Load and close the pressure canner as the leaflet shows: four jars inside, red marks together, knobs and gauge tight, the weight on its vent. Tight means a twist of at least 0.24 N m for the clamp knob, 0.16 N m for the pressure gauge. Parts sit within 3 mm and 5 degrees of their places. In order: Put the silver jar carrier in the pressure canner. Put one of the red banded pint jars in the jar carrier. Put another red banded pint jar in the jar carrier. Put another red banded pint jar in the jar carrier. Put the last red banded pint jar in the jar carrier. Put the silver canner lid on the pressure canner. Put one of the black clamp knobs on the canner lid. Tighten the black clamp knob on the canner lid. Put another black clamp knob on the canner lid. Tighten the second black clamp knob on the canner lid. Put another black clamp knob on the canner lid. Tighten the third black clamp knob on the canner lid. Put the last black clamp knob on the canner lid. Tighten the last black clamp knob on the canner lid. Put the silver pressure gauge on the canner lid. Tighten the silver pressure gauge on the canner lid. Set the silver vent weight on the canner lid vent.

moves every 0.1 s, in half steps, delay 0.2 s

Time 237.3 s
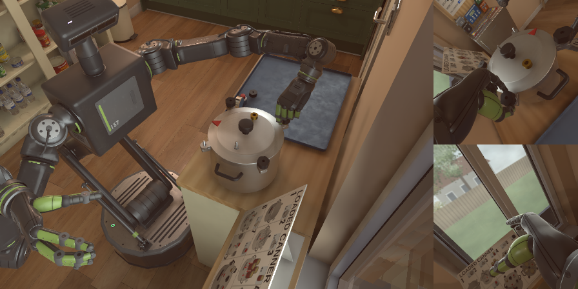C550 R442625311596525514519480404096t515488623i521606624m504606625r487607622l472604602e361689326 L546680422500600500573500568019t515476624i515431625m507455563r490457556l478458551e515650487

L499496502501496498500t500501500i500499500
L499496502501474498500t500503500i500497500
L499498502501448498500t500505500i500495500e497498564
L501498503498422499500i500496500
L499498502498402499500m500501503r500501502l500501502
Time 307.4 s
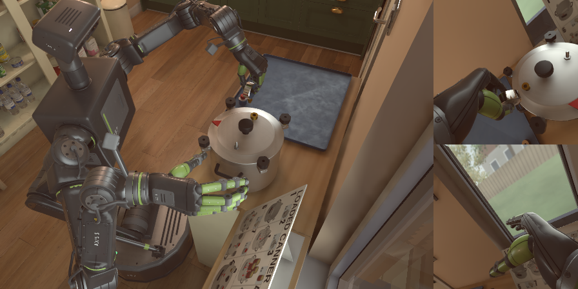C550 R498625337575525561566480427096t515488623i521606624m504606625r487607622l472604602e421689308 L520665439500600501416499554009t515472624i516441625m506456563r490458556l478459551e471641520

L506510472499500497500
L502516492
hold
L496502503
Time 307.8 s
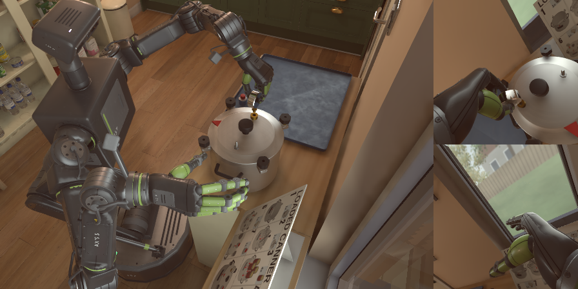C550 R498625337575525561566481427096t515488623i521606624m504606625r487607622l472604602e421689308 L522664426500600502416499555009t515472624i516441625m506455563r490457556l478458551e474638509

hold
hold
hold
L500502504500498500500
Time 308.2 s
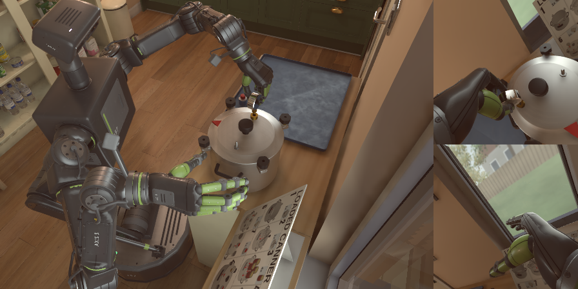C550 R498625337575525561566480427096t515488623i521606624m504606625r487607622l472604602e421689308 L522665426501600501416500555009t515472624i516441625m506455563r490457556l478458551e475639509

L500506504500496500500
L500508504
L499506502500498500500
L499506502
